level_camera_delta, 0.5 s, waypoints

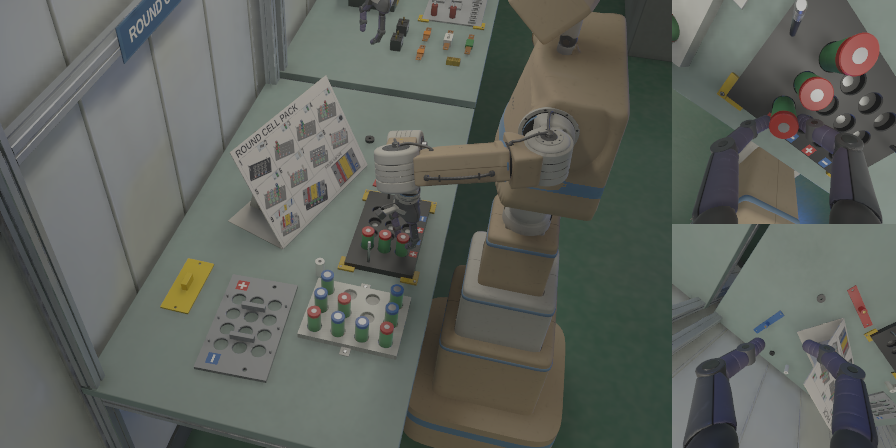R 98 1037 1817, -23 97 7, 46 17 -87, 44, tips 0 -30 146, 0 30 147. L 179 1302 1250, 0 100 0, -50 0 87, 27, tips 0 22 146, 0 -21 147. Base. Camera 1369, 0 71 71, 100 0 0

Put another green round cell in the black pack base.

R500500500t500500500i500500500 L477449485500500500518t500509500i500491499
